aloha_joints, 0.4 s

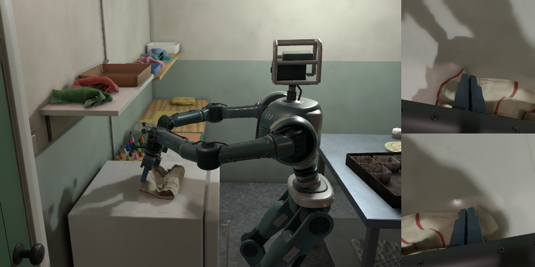R joints 82 14 -81 66 65 -80 52, 627 -64 67, 34 1 -94, 0 -100 -1, 2. L joints 84 19 -85 67 70 -77 49, 632 102 68, 33 -1 -94, -1 -100 1, 2. Torso joints 366. Base. Camera 280 1583 773, 7 -95 -32, -100 -8 0
[1.473, 0.338, -1.488, 1.177, 1.223, -1.351, 0.849, 0.01, 1.428, 0.250, -1.416, 1.155, 1.131, -1.400, 0.910, 0.01, 0.366, 0.000, 0.000, 0.000]

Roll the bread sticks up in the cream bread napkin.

[1.494, 0.426, -1.489, 1.394, 1.154, -1.368, 0.981, 0.00, 1.443, 0.330, -1.415, 1.366, 1.075, -1.432, 1.034, 0.00, 0.366, 0.000, 0.000, 0.000]
